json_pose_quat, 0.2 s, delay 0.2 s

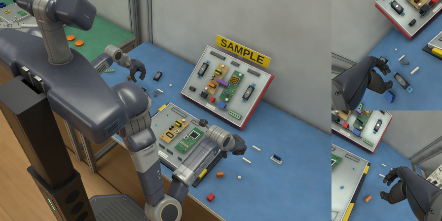R 417 -403 953, 0 0 -100, 98 -21 0, 25, tips 15 27 124, 24 67 125, 6 67 125, -10 40 66, -21 39 59. L 542 236 904, 0 -2 -100, -99 17 0, 24, tips 15 -28 124, 23 -66 126, 6 -67 125, -10 -40 66, -21 -39 60. Base. Camera -307 -677 1978, 52 44 -73, 65 -76 1
{"right": {"position": [0.417, -0.403, 0.953], "rotation": [0.001, 0.779, 0.628, 0.001], "gripper": 0.025, "thumb": [0.015, 0.027, 0.124], "index": [0.024, 0.067, 0.125], "middle": [0.006, 0.067, 0.125], "ring": [-0.010, 0.040, 0.066], "little": [-0.021, 0.039, 0.059]}, "left": {"position": [0.542, 0.236, 0.904], "rotation": [0.005, 0.645, -0.764, 0.006], "gripper": 0.024, "thumb": [0.015, -0.028, 0.124], "index": [0.023, -0.066, 0.126], "middle": [0.006, -0.067, 0.125], "ring": [-0.010, -0.040, 0.066], "little": [-0.021, -0.039, 0.060]}, "base": [0.000, 0.000, 0.000]}

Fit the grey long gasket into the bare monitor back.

{"right": {"thumb": [0.016, 0.027, 0.125], "little": [-0.022, 0.039, 0.059]}, "left": {"position": [0.519, 0.332, 0.905], "rotation": [0.005, 0.755, -0.655, 0.004], "thumb": [0.015, -0.027, 0.124]}}
